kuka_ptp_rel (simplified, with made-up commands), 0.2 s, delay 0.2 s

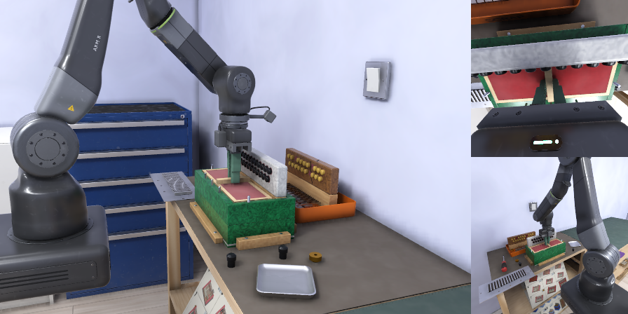R joints -11 30 103 0 47 11, 468 15 111, 0 0 -100, 1 -100 0, 13. Torso joints 487. Base. Camera 161 -893 387, 32 92 -23, 95 -32 1

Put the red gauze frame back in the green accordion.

PTP_REL {A1 0.05, A2 0.58, A3 0.19, A4 0.00, A5 -0.78, A6 -0.04}
GRIP(0.0)
